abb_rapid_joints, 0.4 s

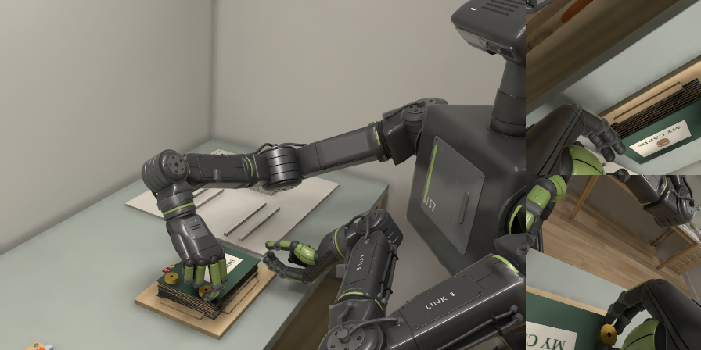R joints 62 20 -49 69 93 -99 -80, 495 -74 915, 1 5 -100, -55 84 4, 18, tips 15 32 124, 24 66 125, 6 64 125, -9 40 62, -20 39 56. L joints 60 6 -97 124 8 -86 -95, 359 -142 938, 82 -57 0, 6 10 99, 14, tips 15 -32 124, 24 -61 125, 6 -61 125, -10 -40 66, -22 -40 59. Torso joints 412. Base. Camera 567 738 1528, -18 -89 -42, -98 17 7
T_ROB_R: MoveAbsJ [62.2,19.6,-49.3,69.0,92.9,-99.5,-80.3], vmax, fine, tool0;
T_ROB_R: g_MoveTo 17.5;
T_ROB_R: Set_thumb [15.0,32.4,123.9];
T_ROB_R: Set_index [23.6,66.0,125.2];
T_ROB_R: Set_middle [5.9,63.9,125.0];
T_ROB_R: Set_ring [-9.4,40.1,62.0];
T_ROB_R: Set_little [-20.5,38.9,56.0];
T_ROB_L: MoveAbsJ [60.5,5.8,-97.1,124.2,7.7,-86.0,-95.3], vmax, fine, tool0;
T_ROB_L: g_MoveTo 14.1;
T_ROB_L: Set_thumb [14.9,-32.0,124.4];
T_ROB_L: Set_index [23.8,-61.3,125.3];
T_ROB_L: Set_middle [6.1,-60.9,125.0];
T_ROB_L: Set_ring [-9.7,-40.3,65.6];
T_ROB_L: Set_little [-21.7,-39.5,59.3];
Set_torso [412.4];
Set_base [0.0,0.0,0.0];

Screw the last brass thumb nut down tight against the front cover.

T_ROB_R: MoveAbsJ [52.8,28.8,-44.7,90.4,80.9,-80.4,-39.1], vmax, fine, tool0;
T_ROB_R: g_MoveTo 2.8;
T_ROB_R: Set_thumb [15.0,39.6,121.9];
T_ROB_R: Set_index [23.5,62.6,124.2];
T_ROB_R: Set_middle [5.8,61.2,123.9];
T_ROB_R: Set_ring [-10.2,40.5,57.7];
T_ROB_R: Set_little [-20.7,39.5,52.5];
T_ROB_L: MoveAbsJ [60.5,5.9,-97.1,124.2,7.8,-85.9,-95.3], vmax, fine, tool0;
T_ROB_L: g_MoveTo 14.4;
T_ROB_L: Set_thumb [14.9,-32.1,124.4];
T_ROB_L: Set_index [23.9,-61.4,124.9];
T_ROB_L: Set_middle [6.0,-61.4,124.4];
T_ROB_L: Set_ring [-9.7,-40.3,65.7];
T_ROB_L: Set_little [-21.6,-39.5,59.5];
Set_base [0.0,0.1,0.0];
